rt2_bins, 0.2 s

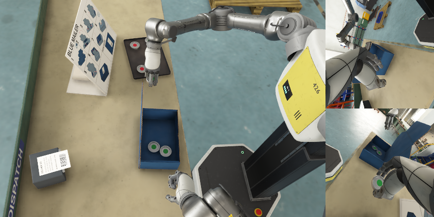R 573 -313 120, 0 -1 -100, 17 99 -1, 46, tips 13 19 134, 26 81 135, 7 84 135, -11 47 60. L 553 217 151, 44 -17 -88, 36 93 0, 36, tips 14 -25 134, 25 -77 136, 7 -77 135, -10 -43 72. Base. Camera 725 492 1141, -15 -52 -84, -99 10 11

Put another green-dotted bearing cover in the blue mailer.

0 124 165 131 126 128 131 178 128 128 128 128 128 128 128 128 128 128 128 128 128 128 128 128 128 128 166 128 128 128 128 128 128 128 128 128 128 128 128 128 128 128
